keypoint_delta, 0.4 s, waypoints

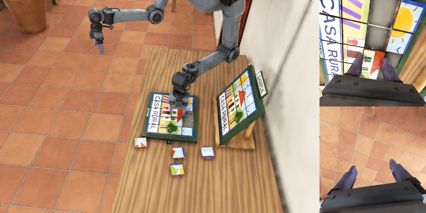R -349 931 1450, 0 100 0, 41 0 -91, 94. L 123 992 961, 0 100 0, 100 0 -9, 54. Base. Camera 1873, 2 71 71, 100 -3 0

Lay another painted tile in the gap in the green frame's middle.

R500500500 L500505500514501499488501502 B500500500
